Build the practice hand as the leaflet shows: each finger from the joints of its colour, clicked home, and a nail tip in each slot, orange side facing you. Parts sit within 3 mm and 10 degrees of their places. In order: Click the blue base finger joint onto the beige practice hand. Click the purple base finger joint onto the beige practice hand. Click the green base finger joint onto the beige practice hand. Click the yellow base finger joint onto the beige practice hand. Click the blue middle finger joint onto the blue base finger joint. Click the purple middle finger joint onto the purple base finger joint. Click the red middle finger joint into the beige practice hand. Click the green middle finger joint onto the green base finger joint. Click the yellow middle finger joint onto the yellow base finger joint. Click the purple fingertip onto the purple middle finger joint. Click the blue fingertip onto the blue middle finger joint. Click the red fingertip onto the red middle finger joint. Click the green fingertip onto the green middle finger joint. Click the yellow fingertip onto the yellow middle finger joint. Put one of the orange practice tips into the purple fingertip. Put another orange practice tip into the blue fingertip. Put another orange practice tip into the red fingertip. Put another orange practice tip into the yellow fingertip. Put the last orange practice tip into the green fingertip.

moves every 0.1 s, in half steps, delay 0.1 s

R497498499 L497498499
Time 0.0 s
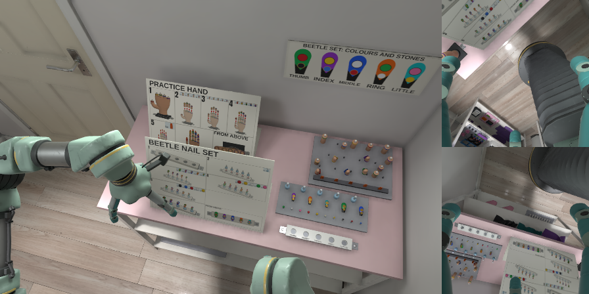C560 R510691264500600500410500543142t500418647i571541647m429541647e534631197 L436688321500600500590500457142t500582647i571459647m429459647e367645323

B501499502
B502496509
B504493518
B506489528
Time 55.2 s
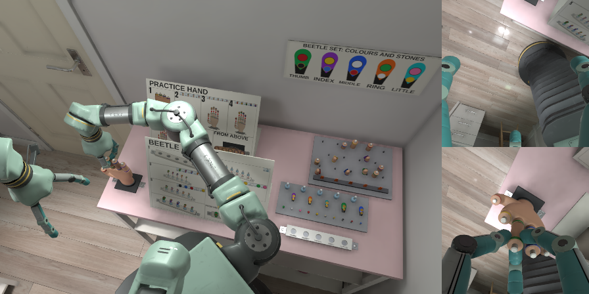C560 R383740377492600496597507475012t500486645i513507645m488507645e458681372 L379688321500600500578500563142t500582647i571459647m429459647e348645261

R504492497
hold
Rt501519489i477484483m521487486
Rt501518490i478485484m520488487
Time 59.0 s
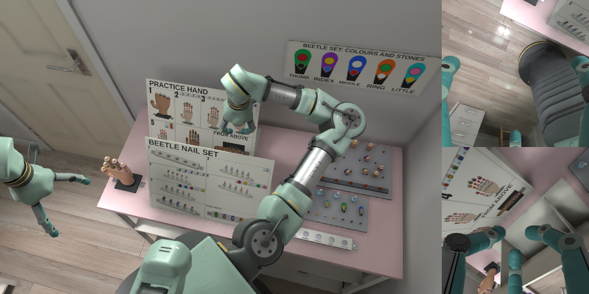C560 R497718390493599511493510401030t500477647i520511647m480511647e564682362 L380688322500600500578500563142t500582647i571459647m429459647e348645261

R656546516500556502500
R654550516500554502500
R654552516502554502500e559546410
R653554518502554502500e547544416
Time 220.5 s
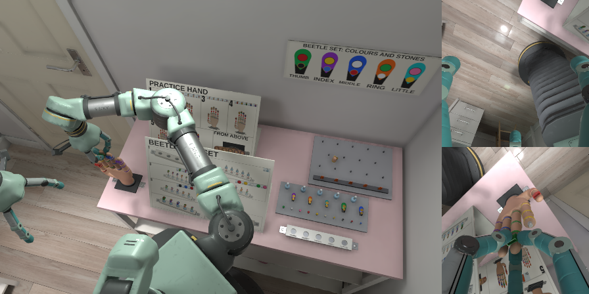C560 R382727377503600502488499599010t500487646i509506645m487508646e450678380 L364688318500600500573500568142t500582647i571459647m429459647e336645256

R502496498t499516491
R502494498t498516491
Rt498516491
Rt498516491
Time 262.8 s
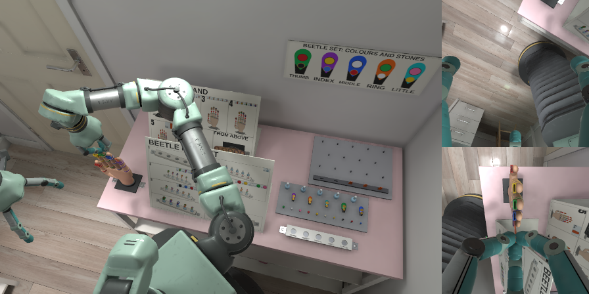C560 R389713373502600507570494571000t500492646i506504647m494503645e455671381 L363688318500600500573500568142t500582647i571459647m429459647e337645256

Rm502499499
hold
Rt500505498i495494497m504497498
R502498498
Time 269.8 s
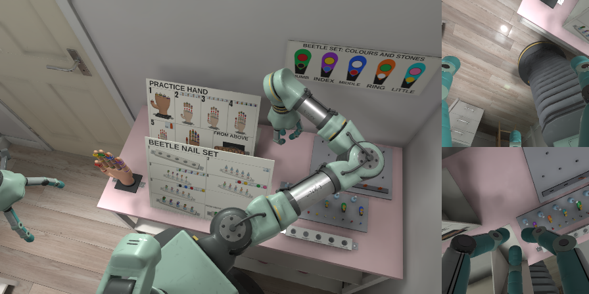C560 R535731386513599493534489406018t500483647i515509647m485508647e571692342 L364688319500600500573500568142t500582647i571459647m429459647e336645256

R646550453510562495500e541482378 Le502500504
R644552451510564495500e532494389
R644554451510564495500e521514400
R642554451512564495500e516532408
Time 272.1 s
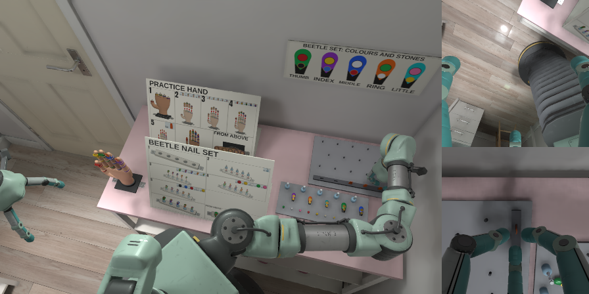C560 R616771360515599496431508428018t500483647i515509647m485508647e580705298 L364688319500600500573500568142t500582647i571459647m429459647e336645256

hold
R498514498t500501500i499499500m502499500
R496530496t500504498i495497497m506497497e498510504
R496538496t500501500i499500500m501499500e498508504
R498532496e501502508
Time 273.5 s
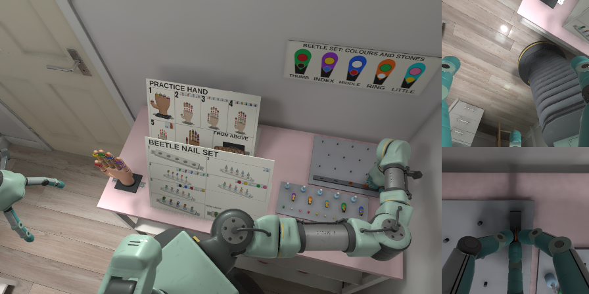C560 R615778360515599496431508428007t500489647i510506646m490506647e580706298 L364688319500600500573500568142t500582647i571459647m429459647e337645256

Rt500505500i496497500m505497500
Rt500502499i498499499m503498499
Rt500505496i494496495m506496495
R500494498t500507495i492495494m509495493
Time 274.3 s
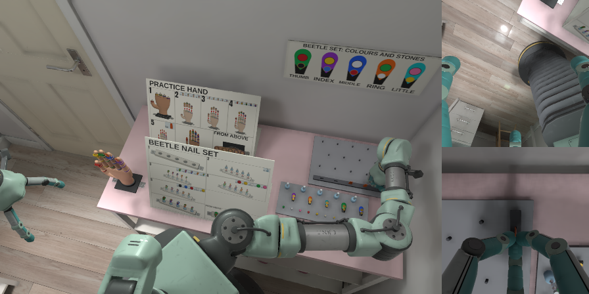C560 R615775360515599496431508428000t500492646i507505646m496503646e580704298 L364688319500600500573500568142t500582647i571459647m429459647e337645256

R453430514
R426434527e502466504
R395442537502500500500e501476512
R374446547i495495497e500482528
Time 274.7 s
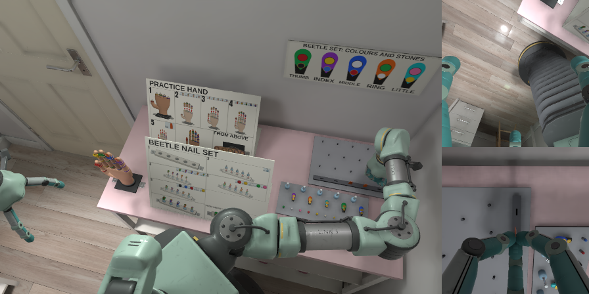C560 R608764363515599496431508428000t500493646i507505646m495503646e581697297 L364688319500600500573500568142t500582647i571459647m429459647e337645256

R360452553502500500500t500505497i495495496m504498498
R352458555502500500500t500506497i494494495m504497497
R348460556m505497497e496492569
R348462556502500502500
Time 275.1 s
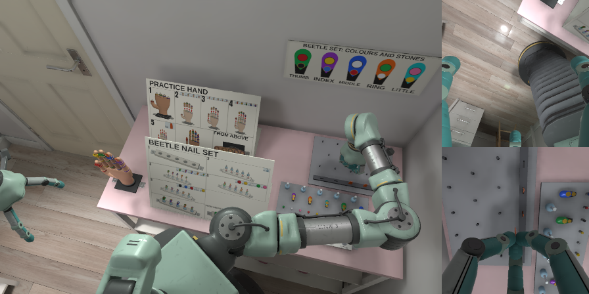C560 R586756372516599498431510428000t500493646i507505646m495503646e581693303 L364688319500600500573500568142t500582647i571459647m429459647e336645256

R350460555502500502500m504498498
R350460553502500500500i494494496
R348456550502500500500t500504498i496495498m501499500e474492611
R347454544504500500500e464494618
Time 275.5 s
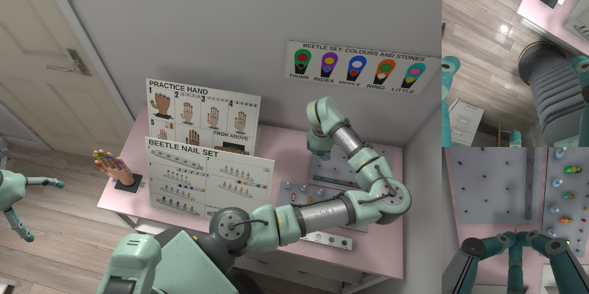C560 R560750382516599499431511428000t500493646i507504645m496503646e579691318 L364688319500600500573500568142t500582647i571459647m429459647e336645256

R349448536i496495497e456496618
R350442527m502499499e447494621
R351436517502500502500
R350430509
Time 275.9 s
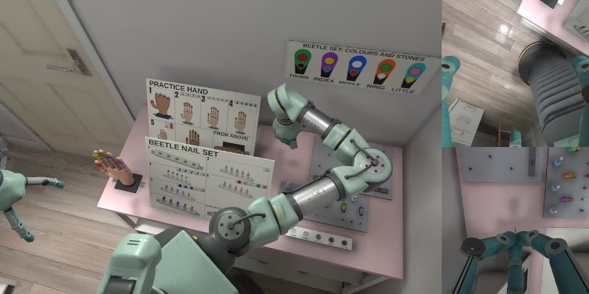C560 R534742389517599501431512429000t500493646i507504646m495503646e573690338 L364688319500600500573500568142t500582647i571459647m429459647e337645256

R353426499502500500500
R361424490502500500500t500505498
R390440488t500505497i495494496m503498498
R425456489t500506497i495493496
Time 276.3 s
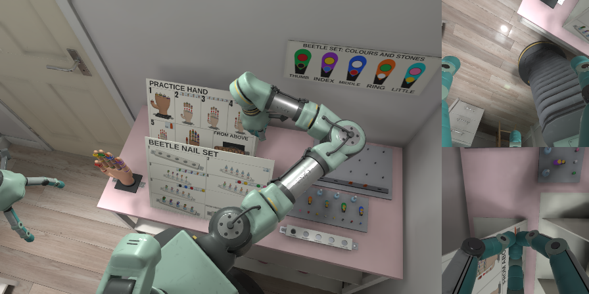C560 R509730391517599502431513429000t500492646i507504646m495503646e560688358 L364688319500600500573500568142t500582647i571459647m429459647e336645256

R453470492t500507496i494493495m504498497
R463474493t500505498i496495497m502499499
R465478493
R463478493502500500500
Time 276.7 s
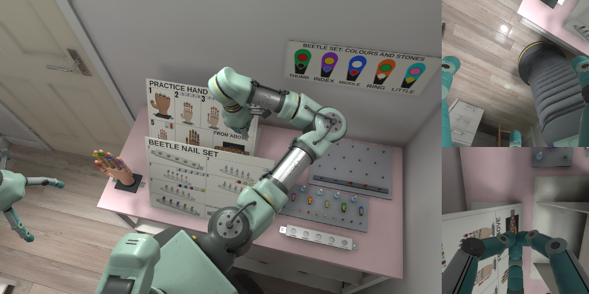C560 R498724390517599502431513429000t500493646i507504646m496503646e551687366 L364688319500600500573500568142t500582647i571459647m429459647e336645256

R463476495t500505497i496494497
R455472494
R423456491
R388440486502500500500e397438559
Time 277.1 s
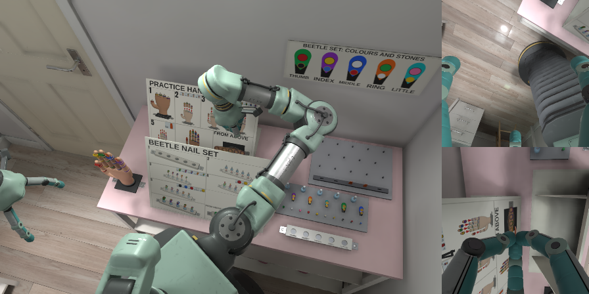C560 R492720389517599503431514429000t500493646i507504646m495503646e546686371 L364688319500600500573500568142t500582647i571459647m429459647e336645256

R360432482e373418561
R350436481504500500500e360414553
R346446482e355416541
R344458480502500500500e350422529
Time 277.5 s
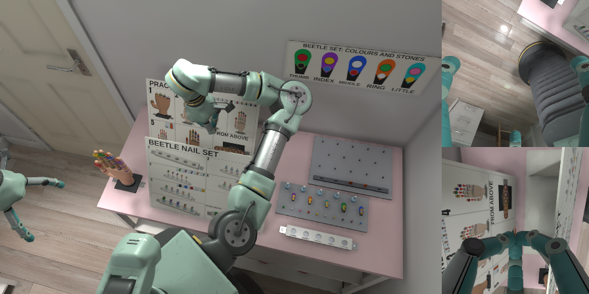C560 R471711387517598504431515429000t500492646i507504646m495503646e527674381 L364688319500600500573500568142t500582647i571459647m429459647e337645256

R340468480502500500500t500506497i495494496e345438522
R338480480t500507496i494493495m503498498e339458514
R336488480504500502500
R336494480
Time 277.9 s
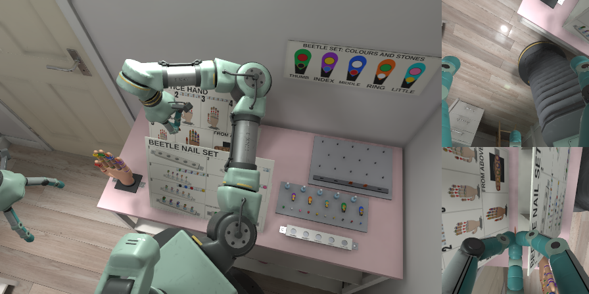C560 R444705385518598505431517430000t500493646i507504646m495503646e501662385 L364688319500600500573500568142t500582647i571459647m429459647e337645256

R335496478504500502500
R336498480
R336498480504500500500
R338500480
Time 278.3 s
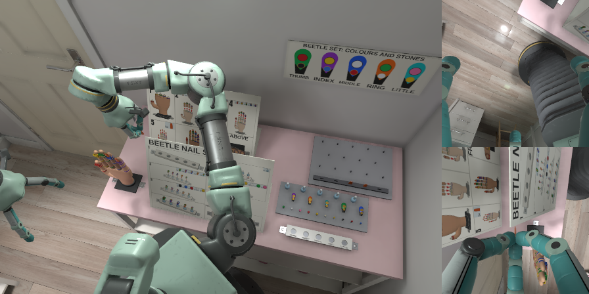C560 R415704382519598507431518430000t500493646i507504645m496503646e473659383 L364688319500600500573500568142t500582647i571459647m429459647e337645256

R348502481
R360508484504498502500
R378518487
R395532489504500502500
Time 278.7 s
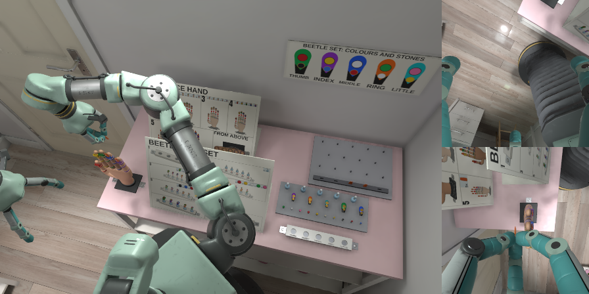C560 R388705379519598508431519430000t500493646i507504645m496503646e447658373 L363688319500600500573500568142t500582647i571459647m429459647e337645256

R411550492504500502500
R427566492
R445582495504500502500
R465596495
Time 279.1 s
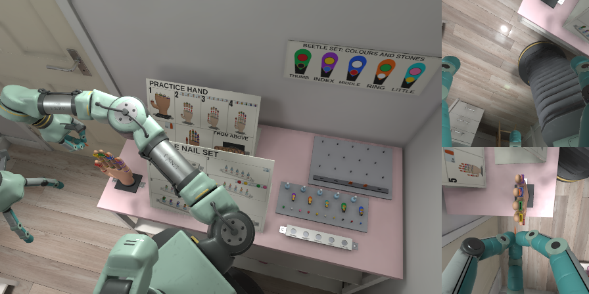C560 R371712378519598510431521430000t500493646i507504645m496503646e429663362 L363688318500600500573500568142t500582647i571459647m429459647e337645256

R484612497t500506497i495493496m502499499
R496620498t500505497i496495497m501499499
R502604500
R504578498
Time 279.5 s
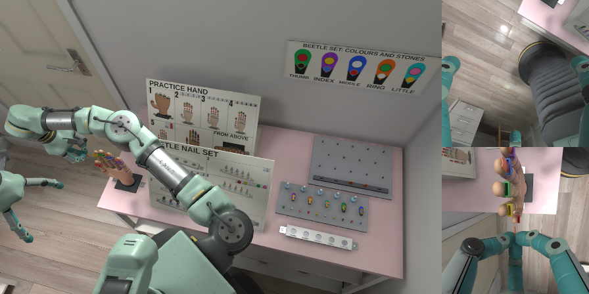C560 R366731377519598511431521431000t500493646i507504645m495503646e425676362 L363688318500600500573500568142t500582647i571459647m429459647e337645256

R504542498
hold
hold
R504498500
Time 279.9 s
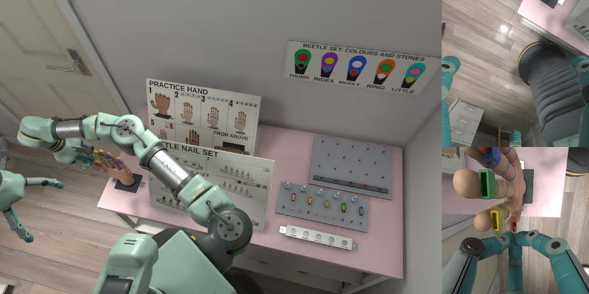C560 R366741377519598511431521431000t500493646i507504645m495503646e425683363 L363688318500600500573500568142t500582647i571459647m429459647e337645255

hold
R504500500502500500500
R506504497507504505500
R506508497511508511500e516522519
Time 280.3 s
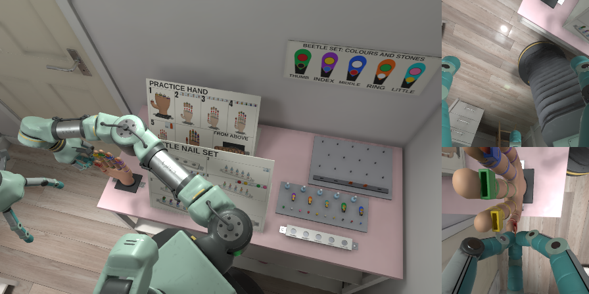C560 R366741378519598511431521431000t500493646i507504645m495503646e425683363 L363688318500600500573500568142t500582647i571459647m429459647e337645255

R506510499
R506508499
hold
hold
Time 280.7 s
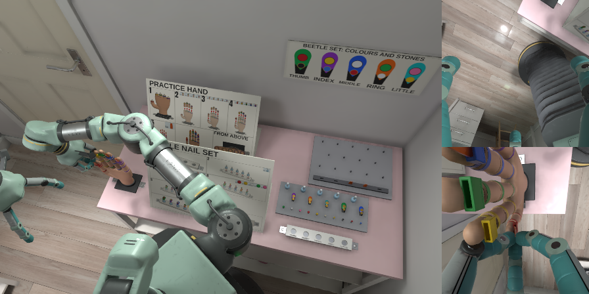C560 R366743378515598515428521434000t500493646i507504645m495503646e428685367 L363688318500600500573500568142t500582647i571459647m429459647e337645255

R502498500
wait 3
R502500500
R502502500
R502502500
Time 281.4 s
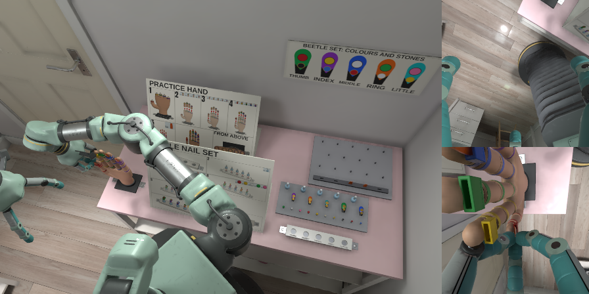C560 R366744378515598515428521434000t500493646i507504645m495503646e428686367 L363688318500600500573500568142t500582647i571459647m429459647e337645255

R502502500
R502502500
R504502500
hold
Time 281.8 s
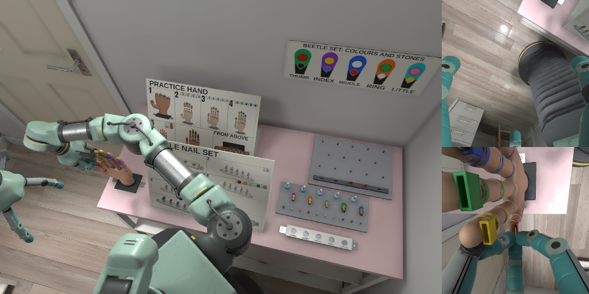C560 R366744378515598515428521434000t500493646i507504645m495503646e428686367 L363688318500600500573500568142t500582647i571459647m429459647e337645255

hold
hold
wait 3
R506498499
hold
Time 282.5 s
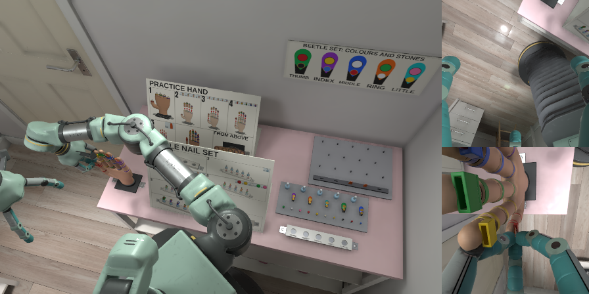C560 R366745378515598515428521434000t500493646i507504645m495503646e428687367 L363688318500600500573500568142t500582647i571459647m429459647e337645255

hold
hold
R504496504486500505500
R505496506474500506500
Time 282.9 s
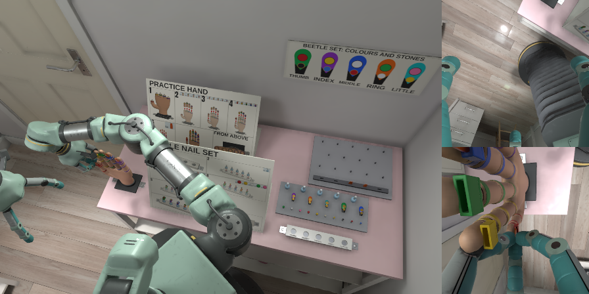C560 R366745378515598515428521434000t500493646i507504645m495503646e429687367 L363688318500600500573500568142t500582647i571459647m429459647e337645255

R507496507474500506500
hold
R504496500494500503500
hold
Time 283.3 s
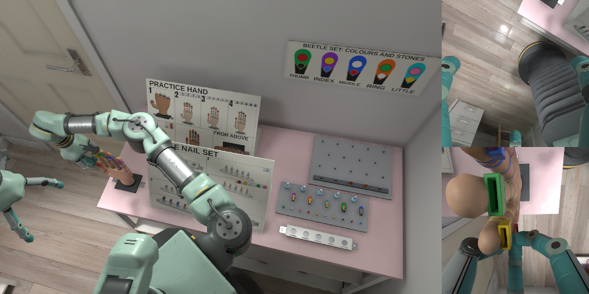C560 R367745379512599503427510432000t500493646i507504645m495503646e430688368 L363688319500600500573500568142t500582647i571459647m429459647e337645255

hold
Rt500504499i497496498
Rt500501500i499499500m501500500
Rt500499500i501500500m499500500
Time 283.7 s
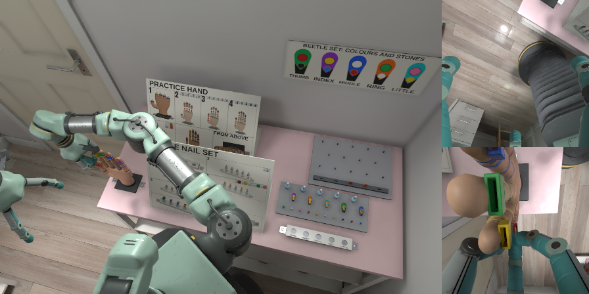C560 R366745379511599502427510432000t500492646i507504646m495503646e430688369 L363688318500600500573500568142t500582647i571459647m429459647e337645255

Rt500498499i502501500m498501500
Rt500497499i503501499m497502500
Rt500496500i504502500m496503500
Rt500494500i505503500m493504500
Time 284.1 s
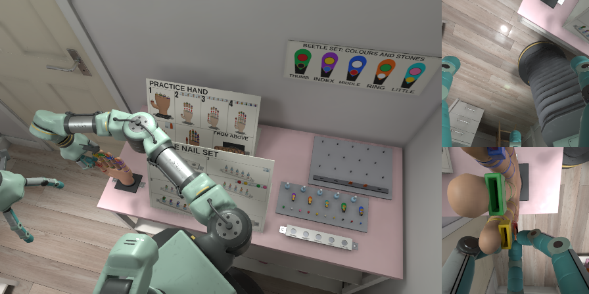C560 R366745379511599502427510432004t500489646i509505645m493504646e430688369 L363688318500600500573500568142t500582647i571459647m429459647e337645255

Rt500495501i504502501m493504501
Ri503502501
hold
R504494498t500499500
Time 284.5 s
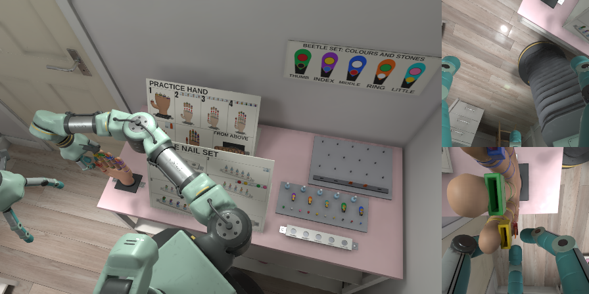C560 R366745379511599502427510432016t500484646i514508646m486508646e430688368 L363688318500600500573500568142t500582647i571459647m429459647e337645255

R504478498
R504456498
R504422500
R504396498
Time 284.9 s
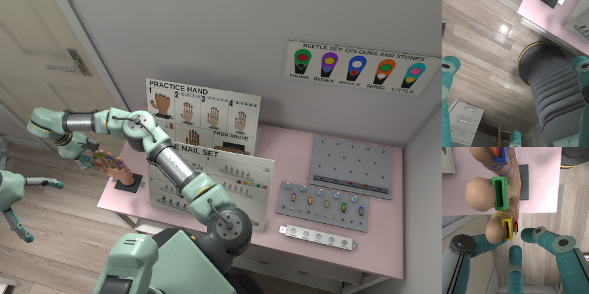C560 R367741379511599502427510432017t500483646i514508647m486508646e430686368 L363688319500600500573500568142t500582647i571459647m429459647e337645255

R510386499
R518394498
R530408501
R544420502500500502500
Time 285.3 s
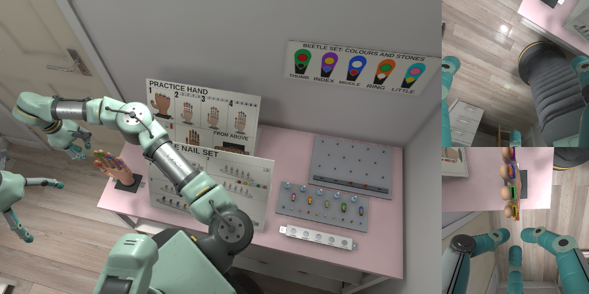C560 R368723379511599503427510432017t500483646i514508647m486508646e431674367 L363688318500600500573500568142t500582647i571459647m429459647e337645255

R560432503
R575444505498498502500
R591456506
R605466507
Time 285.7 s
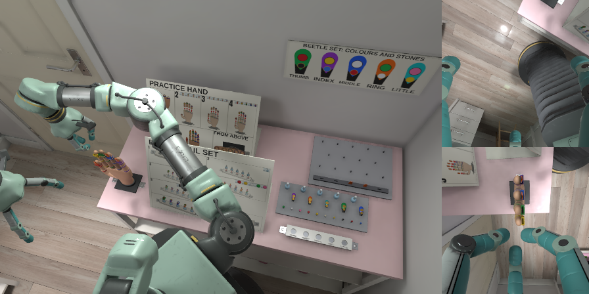C560 R378712380510600502427509432017t500483646i514508647m486508646e440666372 L363688318500600500573500568142t500582647i571459647m429459647e337645256

R627478509498500502500
R646488511
R660494512e649520555
R666496513500498500500
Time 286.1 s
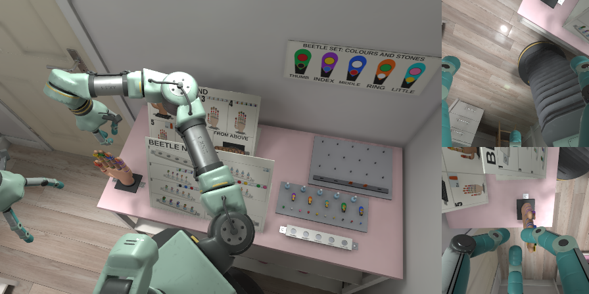C560 R399708382508600502427507432017t500483646i514508647m486508646e460664381 L363688318500600500573500568142t500582647i571459647m429459647e337645256

R666498513500498500500
R664498512
R663498510498500500500
R663500510498500500500
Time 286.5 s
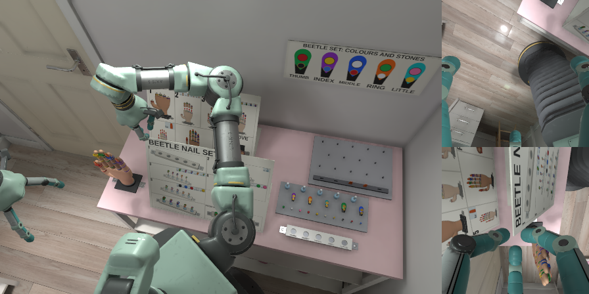C560 R427708384507600502428507431017t500483646i514508647m486508646e487667387 L364688319500600500573500568142t500582647i571459647m429459647e337645256

R664504512498498502500
R664510512
R662518512
R660524510
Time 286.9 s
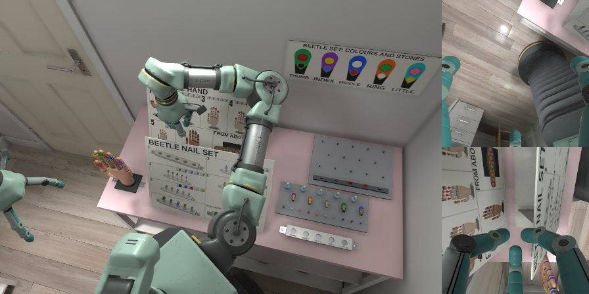C560 R455710387506600502428505430017t500483646i514508647m486508646e515671385 L364688319500600500573500568142t500582647i571459647m429459647e337645256

R658532510500500500500
R656540510
R654548510498498502500
R651552509
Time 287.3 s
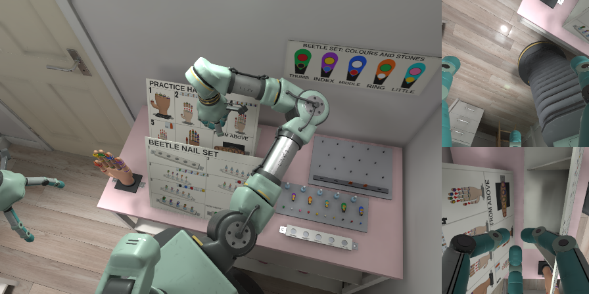C560 R482716389505600502428505430017t500483646i514508647m486508646e541679374 L364688319500600500573500568142t500582647i571459647m429459647e336645256

R649556509
R649558507500500500500e594558403
R651558505e589536392
R653556501500500500500e586508382
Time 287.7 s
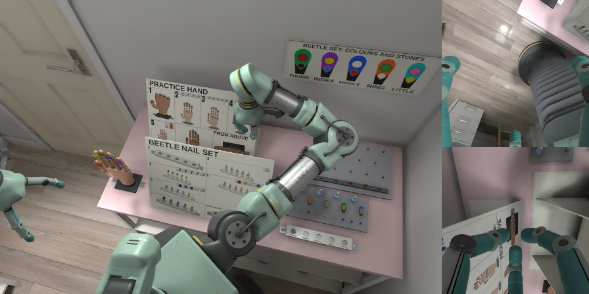C560 R507726391503600500429502430017t500483646i514508647m486508646e559692359 L364688319500600500573500568142t500582647i571459647m429459647e336645256

R654554492e572500383
R653552482502498500500
R650552473
R649554465502498502500
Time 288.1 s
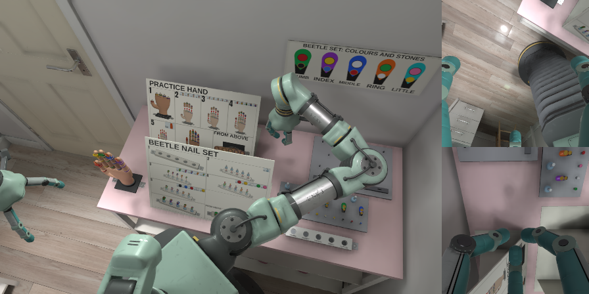C560 R534736390503600500429502429017t500483646i514508647m486508646e572694338 L364688319500600500573500568142t500582647i571459647m429459647e337645255

R647554455e532520391
R644552447e525522395
R643550441500500500500e518518404
R643552439e512518411
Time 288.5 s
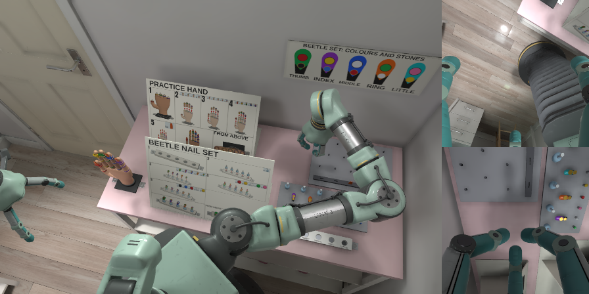C560 R559745382501600501430501429017t500483646i514508647m486508646e579697318 L364688319500600500573500568142t500582647i571459647m429459647e337645256

R643550437500500502500
R641552437
R639554439500498500500
R635558442500498500500e498520460
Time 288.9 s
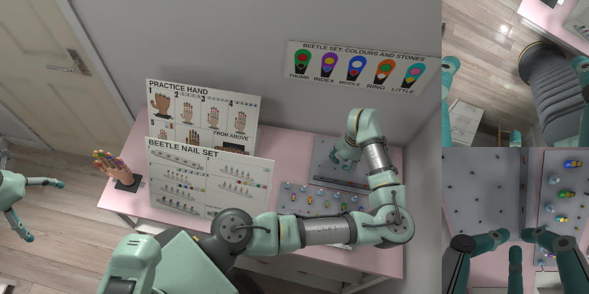C560 R583755372500600500430500429017t500483646i514508647m486508646e581700303 L364688319500600500573500568142t500582647i571459647m429459647e336645256

R616560450
R591560458
R556558473
R527550486
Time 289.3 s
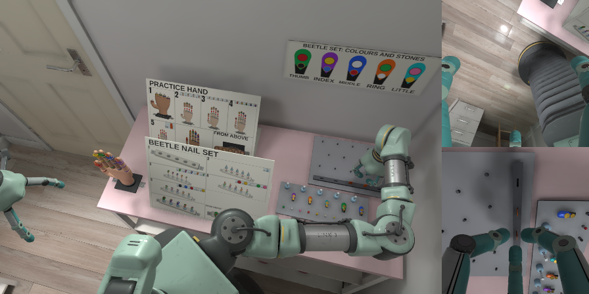C560 R602765364499600500431500428017t500483646i514508647m486508646e580703297 L364688319500600500573500568142t500582647i571459647m429459647e336645256

R508534495
hold
R500502498
hold
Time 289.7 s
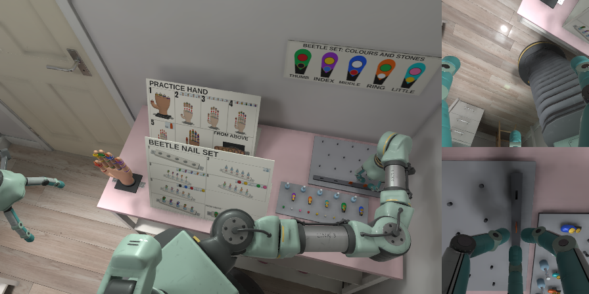C560 R604771363500600500430500428017t500483646i514508647m486508646e580707297 L364688319500600500573500568142t500582647i571459647m429459647e336645256

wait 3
R498496496
R496496496
hold
hold
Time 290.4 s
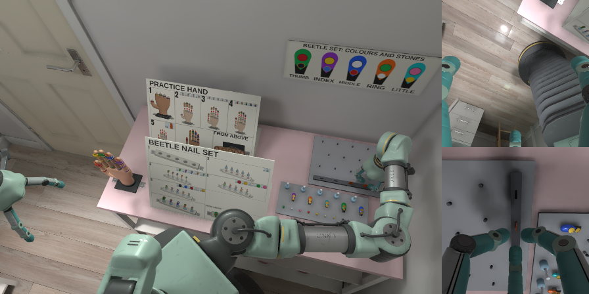C560 R604771363500600500430500428017t500483646i514508647m486508646e580707297 L364688319500600500573500568142t500582647i571459647m429459647e336645256

hold
R498516498
R498532498
R496538498e495532507
R498530498
